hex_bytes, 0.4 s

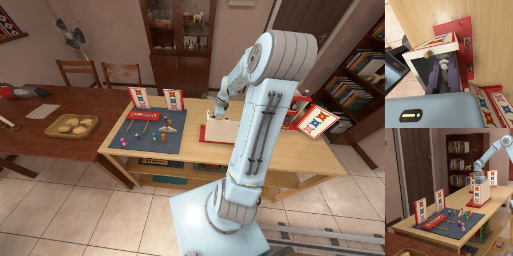R 124 504 539, -26 97 4, 12 -1 99, 13. Base. Head -19 49. Camera 710, 0 76 66, 100 0 0

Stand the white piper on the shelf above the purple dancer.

7FA7D4810800800800FFD800800800800800
